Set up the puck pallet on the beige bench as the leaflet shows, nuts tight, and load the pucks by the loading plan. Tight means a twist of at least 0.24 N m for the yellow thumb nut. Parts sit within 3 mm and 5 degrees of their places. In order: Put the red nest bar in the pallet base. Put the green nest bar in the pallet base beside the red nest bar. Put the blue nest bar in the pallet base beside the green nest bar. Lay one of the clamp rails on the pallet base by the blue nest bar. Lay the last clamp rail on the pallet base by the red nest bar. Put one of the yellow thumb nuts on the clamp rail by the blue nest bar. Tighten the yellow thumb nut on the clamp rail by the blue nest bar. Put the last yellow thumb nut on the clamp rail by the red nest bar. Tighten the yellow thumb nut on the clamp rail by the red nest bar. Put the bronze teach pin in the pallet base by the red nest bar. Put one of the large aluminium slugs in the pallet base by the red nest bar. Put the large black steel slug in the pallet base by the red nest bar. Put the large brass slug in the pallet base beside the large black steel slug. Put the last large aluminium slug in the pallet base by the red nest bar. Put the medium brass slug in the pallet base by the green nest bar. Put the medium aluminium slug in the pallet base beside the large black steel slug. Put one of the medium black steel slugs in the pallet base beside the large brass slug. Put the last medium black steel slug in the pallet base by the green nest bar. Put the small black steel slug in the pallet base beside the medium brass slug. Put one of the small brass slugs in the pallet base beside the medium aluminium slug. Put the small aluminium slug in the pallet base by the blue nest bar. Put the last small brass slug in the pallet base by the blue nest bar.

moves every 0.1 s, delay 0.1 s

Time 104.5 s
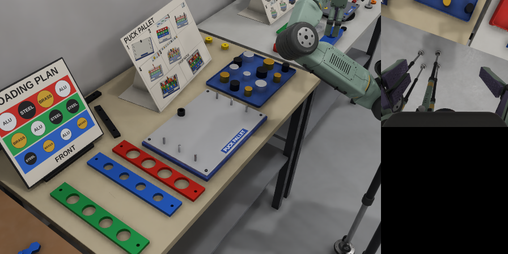C541 R626676588500600500531500595120e578653522

hold
B500501500
B502503499
B503506498
B505510496
B507514495
B508516495
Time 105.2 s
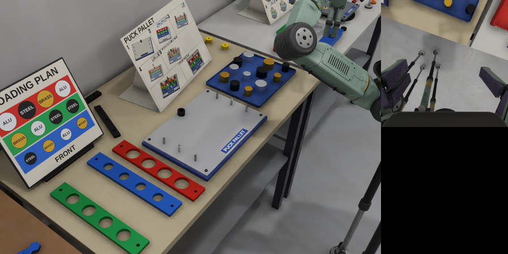C541 R625676587500600500532500595120e575653520

B510519494
B511522492
B512525491
B514528491
B516531490
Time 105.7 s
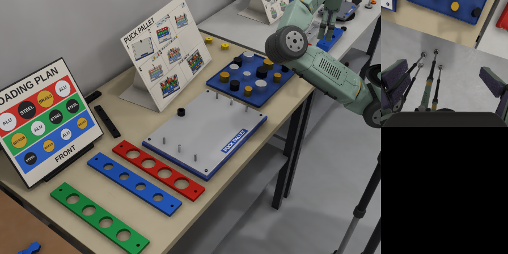C541 R618676580500600500535500594120e566653514

B516532489
B517534488
B519536487
B520538487
B521541486
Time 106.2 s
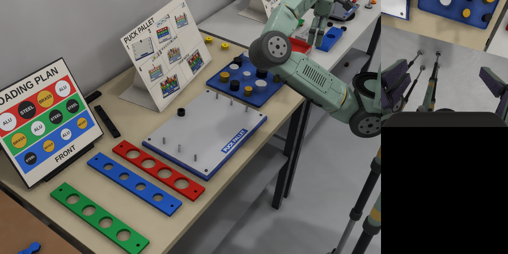C541 R607676569500600500539500592120e552653506

B521542486
B522543485
B523544485
B523545485
B523546485
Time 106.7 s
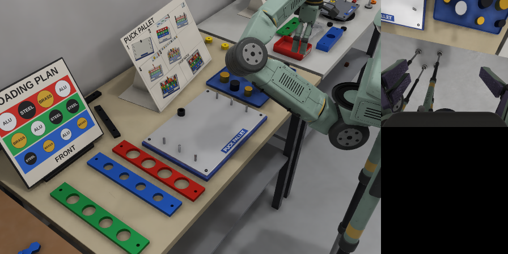C541 R592676557500600500544500590120e534653496

B523545484
B523545484
B523544485
B523545485
B523544485
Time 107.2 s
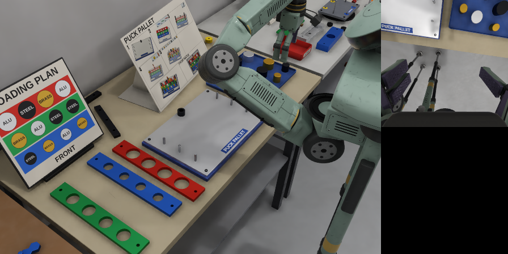C541 R576676545500600500549500587120e514653488

B522543485
B521542485
B520540486
B520538487
B520538487
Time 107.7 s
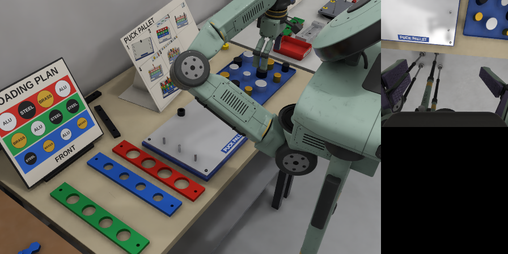C541 R560676534500600500554500584120e496653481

B518535488
B516532489
B515530490
B514528490
B513525492
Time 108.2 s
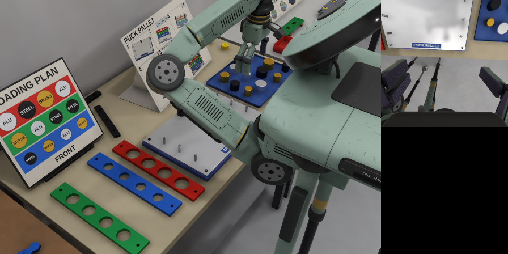C541 R547676526500600500557500582120e481653476

B512523493
B510520493
B508516494
B507514495
B505511496
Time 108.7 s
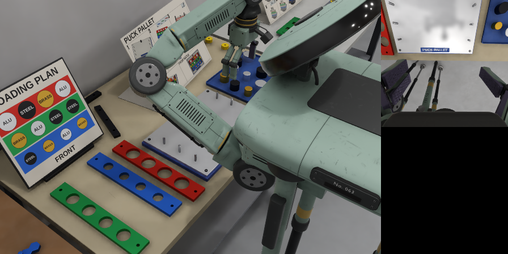C541 R539676522500600500559500581120e472653474

B503507498
B502504499
hold
hold
hold
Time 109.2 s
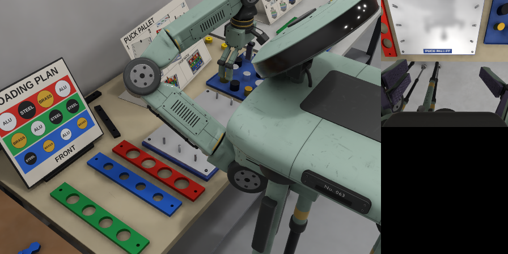C541 R537676521500600500560500580120e471653473

R495504496500500500460
R489510491500500500460
R484513487500500500460
R482515486500500500460
R477520482500500500467e483515470
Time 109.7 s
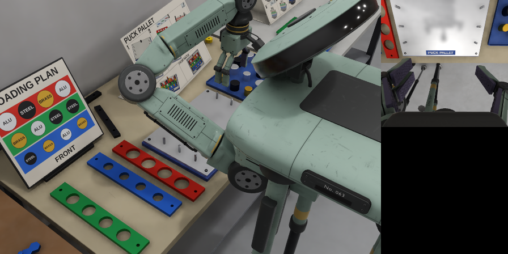C541 R532680517500600500560500580101e465659467

R471525477e482514456
R467528473499501500500e484513446
R467529472e490509438
R466530472e494510434
R465529472e499512436
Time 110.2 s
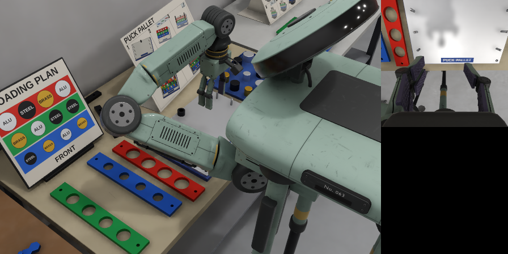C541 R516695504500600500561500580072e458666438

R464530471e504513435
R466529472e512507435
R466529472e517507438
R466529472500501501500e521508443
R466531472e520515449
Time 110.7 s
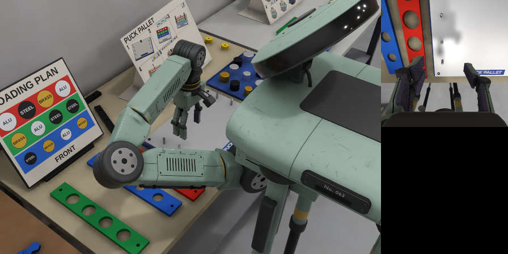C541 R497711488501600500561500579072e465672404

R468532474e522511455
R473533478e519512465
R478532482e513518475
R486528489
R494520496
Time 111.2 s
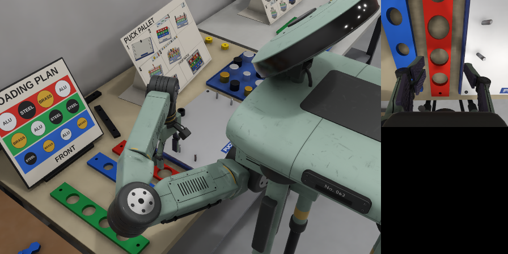C541 R483729476500600500561500579072e473681386

R499511499
hold
R500500500500500500500
hold
R500501501
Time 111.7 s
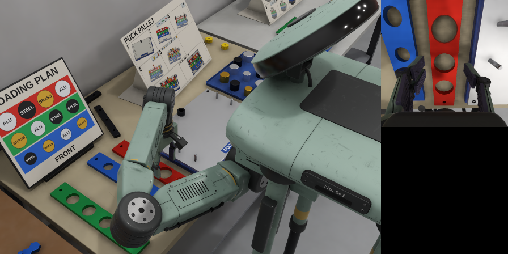C541 R482733475500600500561500579072e473683386

R500509500
R500517500
R500518500
R500514500500501500475
R500508500
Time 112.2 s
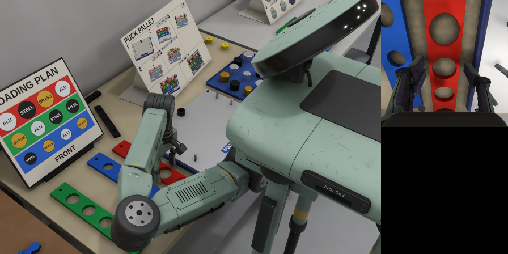C541 R482740475500600500562500579072e473686386

hold
hold
hold
hold
hold
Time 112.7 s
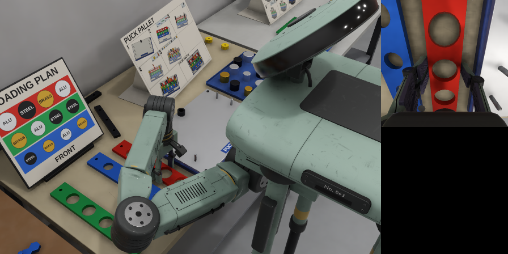C541 R482741475500600500562500578058e472687386

hold
R500498500
R500490500
R500479502500499500500
R503468508500494500500
